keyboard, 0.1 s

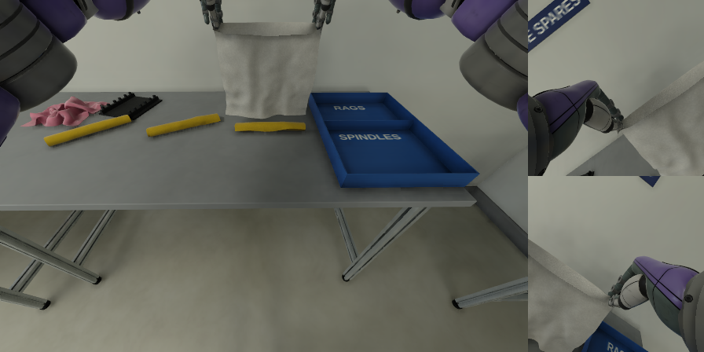R 140 69 628, -5 90 43, -9 -43 90, 0, tips 15 38 126, 22 51 126, 4 49 126, -12 47 122. L -121 69 626, 5 90 43, -10 43 -90, 0, tips 15 -39 125, 22 -52 126, 4 -50 126, -12 -47 122. Base. Head 0 46. Camera 1239, 0 72 70, 100 0 0

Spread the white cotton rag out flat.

R> w5 L> w6
